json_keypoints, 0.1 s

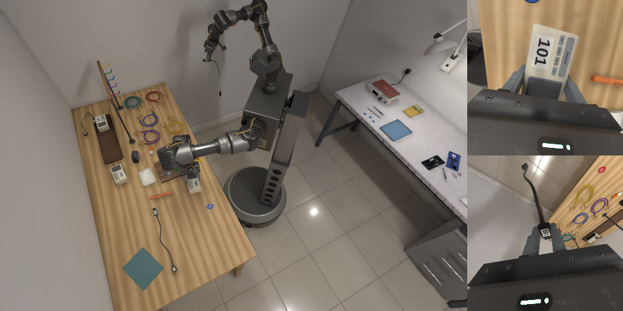R 520 -318 424, 25 8 -96, -3 100 8, 22. L 357 376 77, -20 27 -94, 81 59 0, 70. Base. Camera -74 998 1450, 15 -53 -83, -95 -33 3
{"right": {"points": [489.9, -328.4, 539.6, 521.1, -339.2, 422.3, 519.7, -297.5, 425.6]}, "left": {"points": [380.9, 343.3, 189.9, 393.7, 402.4, 76.9, 321.1, 349.6, 76.7]}, "base": [0.0, 0.0, 0.000]}

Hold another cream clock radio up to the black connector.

{"right": {"points": [495.7, -303.4, 563.8, 521.3, -290.1, 446.9, 519.4, -270.1, 450.6]}, "left": {"points": [384.2, 342.9, 245.6, 398.6, 390.4, 129.4, 334.8, 342.6, 129.3]}, "base": [0.1, 0.0, 0.000]}
